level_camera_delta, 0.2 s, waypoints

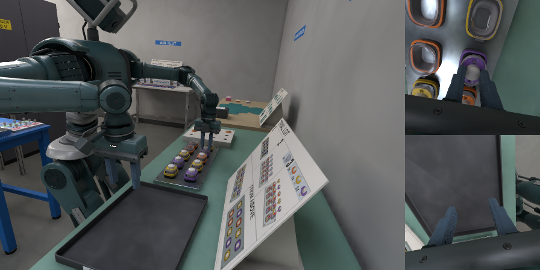R -169 284 467, 2 99 11, -97 0 24, 50. L 42 353 917, 0 100 0, 97 0 -26, 22. Base. Camera 414, 2 31 95, 100 -7 0

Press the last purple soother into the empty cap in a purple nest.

R500499500 L500495500500500500490 B500500500
